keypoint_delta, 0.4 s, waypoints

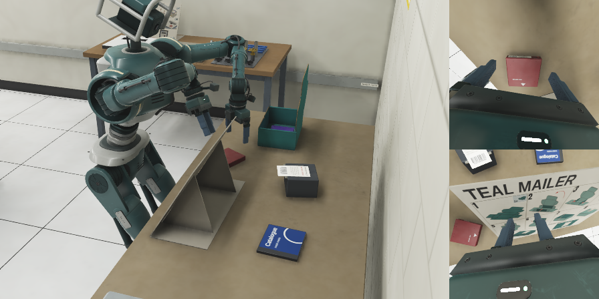R -45 720 1522, 37 86 -34, -29 -24 -92, 42. L 59 857 1780, 0 100 1, 55 0 -84, 110. Base. Camera 1757, 1 46 89, 100 -1 0

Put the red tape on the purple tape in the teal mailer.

R500500500 L467539467518499515479499484 B500500500
